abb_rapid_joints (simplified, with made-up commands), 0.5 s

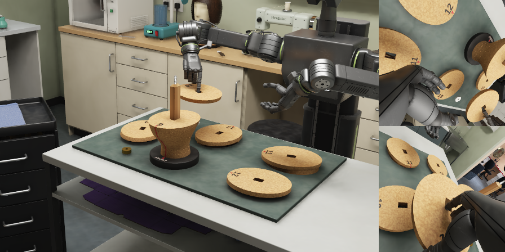R joints 120 80 -106 113 109 -64 -15, 461 -296 1048, 0 -1 -100, 68 73 0, 50, tips 12 -2 105, 13 83 105, 5 38 53, -9 35 47, -18 34 43. L joints 89 40 -77 90 -53 66 -56, 525 14 1097, -16 -99 -2, -10 -1 100, 45, tips 13 -11 105, 18 -68 105, 3 -68 105, -11 -69 102, -23 -70 92. Torso joints 674. Base. Camera 1923 733 1591, -76 -54 -36, -59 81 2
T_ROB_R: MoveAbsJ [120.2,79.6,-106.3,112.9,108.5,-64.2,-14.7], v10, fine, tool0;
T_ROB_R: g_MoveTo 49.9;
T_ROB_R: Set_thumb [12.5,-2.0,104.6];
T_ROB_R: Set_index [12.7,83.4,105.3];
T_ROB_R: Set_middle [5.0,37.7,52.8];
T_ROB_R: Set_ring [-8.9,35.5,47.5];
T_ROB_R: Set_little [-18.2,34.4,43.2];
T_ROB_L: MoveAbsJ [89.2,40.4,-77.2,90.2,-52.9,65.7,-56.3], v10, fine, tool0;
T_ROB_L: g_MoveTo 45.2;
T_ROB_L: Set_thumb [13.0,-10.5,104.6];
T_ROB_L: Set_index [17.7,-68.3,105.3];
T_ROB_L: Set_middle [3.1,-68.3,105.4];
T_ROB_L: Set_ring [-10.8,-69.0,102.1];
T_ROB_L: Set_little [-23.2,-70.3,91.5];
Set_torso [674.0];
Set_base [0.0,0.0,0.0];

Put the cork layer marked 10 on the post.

T_ROB_R: MoveAbsJ [118.5,52.6,-100.7,99.2,134.1,-71.5,-44.3], v300, fine, tool0;
T_ROB_R: g_MoveTo 34.9;
T_ROB_R: Set_thumb [12.7,13.3,106.0];
T_ROB_R: Set_index [12.6,68.6,107.8];
T_ROB_R: Set_middle [5.0,37.7,52.7];
T_ROB_R: Set_ring [-8.6,35.2,47.6];
T_ROB_R: Set_little [-17.8,34.4,43.3];
T_ROB_L: MoveAbsJ [90.0,44.1,-77.4,87.6,-40.9,75.9,-69.7], v100, fine, tool0;
T_ROB_L: g_MoveTo 45.3;
T_ROB_L: Set_thumb [13.0,-10.0,104.3];
T_ROB_L: Set_index [17.7,-68.6,105.3];
T_ROB_L: Set_middle [3.2,-67.8,105.3];
T_ROB_L: Set_ring [-10.7,-69.1,101.9];
Set_torso [672.9];
